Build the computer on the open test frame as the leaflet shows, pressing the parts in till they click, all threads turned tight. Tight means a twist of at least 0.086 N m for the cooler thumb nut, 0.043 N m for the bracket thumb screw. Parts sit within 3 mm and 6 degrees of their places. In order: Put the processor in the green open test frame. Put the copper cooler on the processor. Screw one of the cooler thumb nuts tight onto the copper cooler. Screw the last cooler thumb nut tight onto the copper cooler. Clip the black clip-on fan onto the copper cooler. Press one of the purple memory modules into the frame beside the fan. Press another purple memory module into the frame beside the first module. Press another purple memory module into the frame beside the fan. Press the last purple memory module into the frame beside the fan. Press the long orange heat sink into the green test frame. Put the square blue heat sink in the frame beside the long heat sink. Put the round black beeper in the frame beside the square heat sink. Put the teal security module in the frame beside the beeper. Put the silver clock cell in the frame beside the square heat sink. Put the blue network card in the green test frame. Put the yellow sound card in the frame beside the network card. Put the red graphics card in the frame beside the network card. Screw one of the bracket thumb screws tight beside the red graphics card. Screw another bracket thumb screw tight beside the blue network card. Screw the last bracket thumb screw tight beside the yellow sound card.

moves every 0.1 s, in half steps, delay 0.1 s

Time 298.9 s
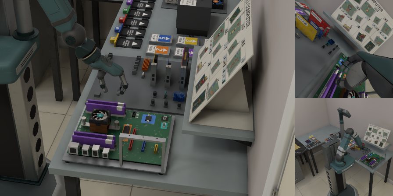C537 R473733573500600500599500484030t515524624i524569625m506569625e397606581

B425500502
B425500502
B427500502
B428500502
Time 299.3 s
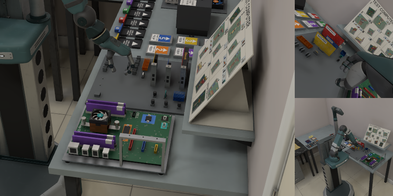C537 R478733604500600500599500485030t515524624i524569625m506569625e402606612

B432500503
B435500503
B441500502
B446500501
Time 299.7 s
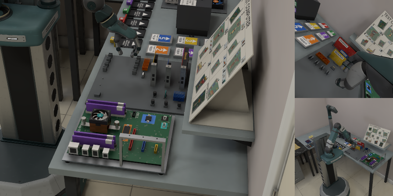C537 R483733633500600500599500486030t515524624i524569625m506569625e407606640

B452500501
B459500501
B467500501
B475500501
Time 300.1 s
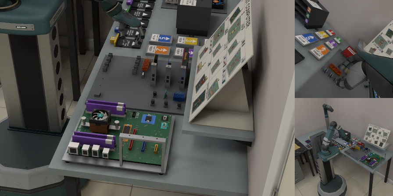C537 R486733654500600500599500486030t515524624i524569625m506569625e410606661

B483500501
B491500500
hold
hold
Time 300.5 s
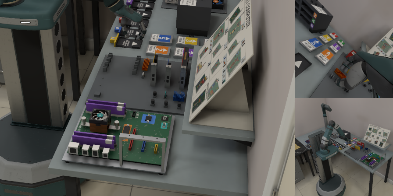C537 R487733662500600500599500486030t515524624i524569625m506569625e411606669

hold
hold
R517520493
R537542483
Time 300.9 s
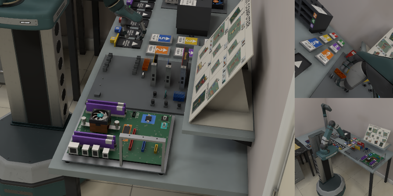C537 R487733662500600500599500486030t515524624i524569625m506569625e411606669

R555564475498502501500
R562574471
R551572476
R537562483
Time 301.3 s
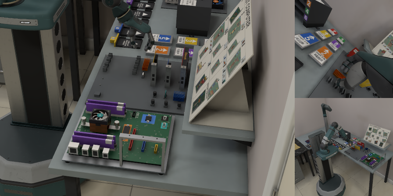C537 R497745657500600499599500485030t515524624i524569625m506569625e423617666

R518546490
R507534494
R499520498500500500500
hold
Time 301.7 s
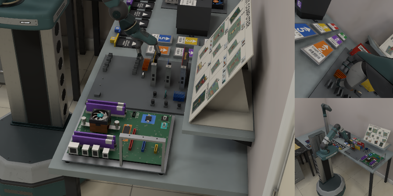C537 R502755655500600499599500485030t515524624i524569625m506569625e431626664

hold
hold
Rt500504500i500496500m500495500
hold
Rt500504500i500496500m500495500
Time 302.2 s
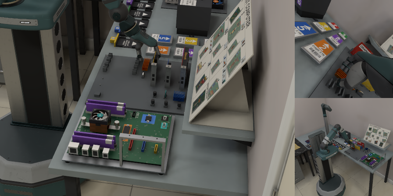C537 R502756655500600499599500485028t515525624i524568625m506568625e431627664

Rt500504500i500495500m500495500
Rm500495500
Rt500499500i500495500m501500500
Rt500505499i500498500m500498499
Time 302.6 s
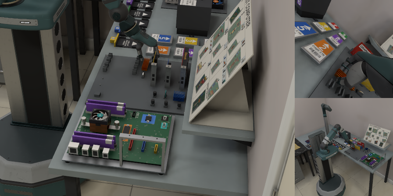C537 R502756655500600499599500485019t515528625i524563626m506562626e431626664

Rt501516496i499495498m500493497
Rt502525491i498491496m499489495
Rt503525491i498489496m499488495
Rt502525491i498487496m499487495
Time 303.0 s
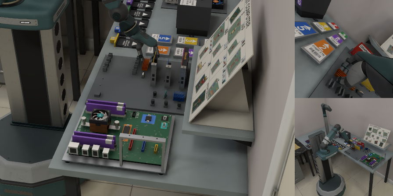C537 R502756655500600499599500485016t516531624i524562625m507562625e431626664

Rm499486494
hold
Rm499487494
hold
R500492500
R500480500
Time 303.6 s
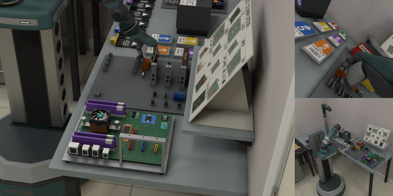C537 R502756655500600499599500485016t515531624i524562625m506562625e431626664

R492458500
R478430502
R468418505
R468420505
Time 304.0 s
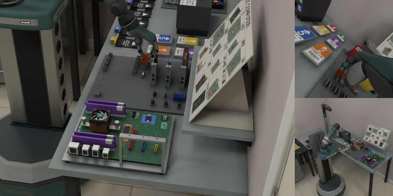C537 R500746655500600499599500485016t515531624i524562625m506562625e423617665

R475436506
R482454503
R488472502
hold
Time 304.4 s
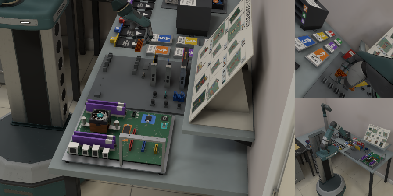C537 R495734656500600499599500485016t515531624i524562625m506562625e414609666

hold
hold
hold
B502500500
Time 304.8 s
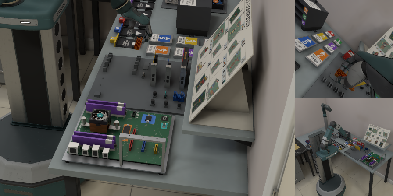C537 R494733656500600499599500485016t515531624i524562625m506562625e414609666

B508500500
B518500500
B529500500
B538500499
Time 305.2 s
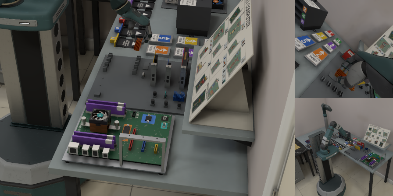C537 R494733652500600498599500485016t515531624i524562625m506562625e413609660

B546500499
B553500498
B560500498
B566500498
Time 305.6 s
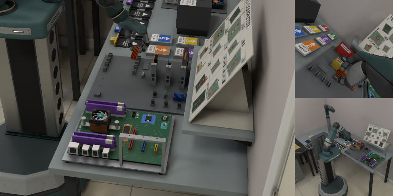C537 R491733635500600498599500485016t515531624i524562625m506562625e411609645

B570500499
B571500499
B572500498
B572500498
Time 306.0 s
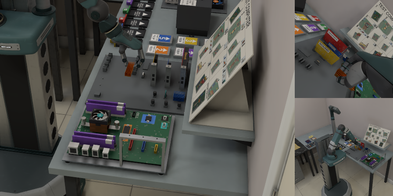C537 R486733603500600499599500484016t515531624i524562625m506562625e405609610

B571500498
B568500499
B563500499
B556500499
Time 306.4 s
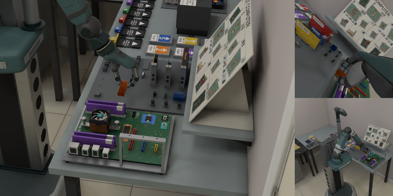C537 R482733577500600499599500484016t515531624i524562625m506562625e402609588

B550500499
B542500499
B533500499
B523500499
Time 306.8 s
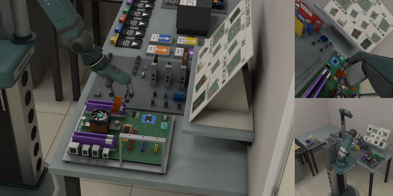C537 R478733556500600499599500484016t515531624i524562625m506562625e398609567

B514500500
hold
hold
hold
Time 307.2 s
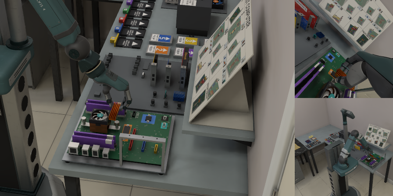C537 R477733549500600499599500483016t515531624i524562625m506562625e397609560

hold
hold
R512518498
R526538496498498501500
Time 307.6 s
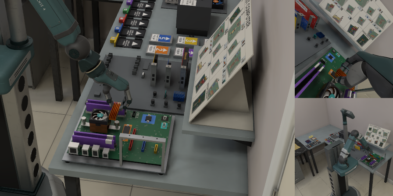C537 R477733549500600499599500483016t515531624i524562625m506562625e397609560

R538560494498496501500
R540566494498496501500
R528562495
R512550498497498499500
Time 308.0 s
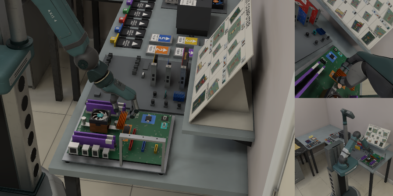C537 R484744548499600497599501485016t515531624i524562625m506562625e407618559

R502534499
R500520500
hold
hold
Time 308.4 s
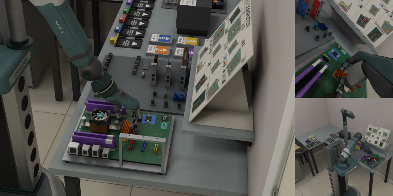C537 R486752548499600497599500486016t515531624i524562625m506562625e412624558

hold
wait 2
Rt501513497i499494498m500494498
Rt500499500i500499500m500499500
Rt500498500i500502500m500502500
